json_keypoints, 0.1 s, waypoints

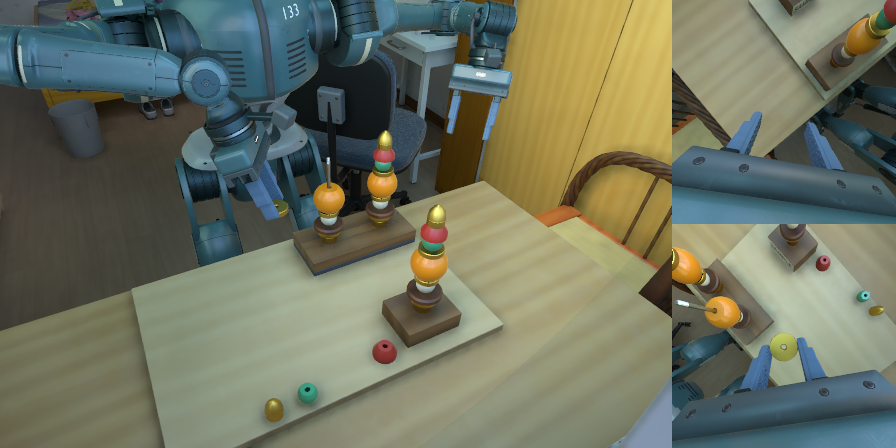R 385 -86 982, 17 29 -94, 88 -48 1, 36. L 306 357 969, 27 -32 -91, -77 -64 0, 60. Base. Camera 958 -255 1404, -71 34 -62, 44 90 0
{"right": {"points": [364.5, -121.4, 1094.5, 360.0, -72.5, 981.4, 409.6, -99.6, 981.8]}, "left": {"points": [273.6, 396.0, 1077.6, 275.2, 331.4, 968.8, 336.7, 382.8, 968.8]}, "base": [0.0, 0.0, 0.000]}

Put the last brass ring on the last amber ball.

{"right": {"points": [324.5, -45.2, 1140.5, 310.8, -0.8, 1027.6, 355.4, -9.6, 1027.8]}, "left": {"points": [273.5, 395.1, 1077.9, 275.0, 330.8, 969.0, 336.6, 382.0, 969.0]}, "base": [-0.3, 0.0, 0.000]}
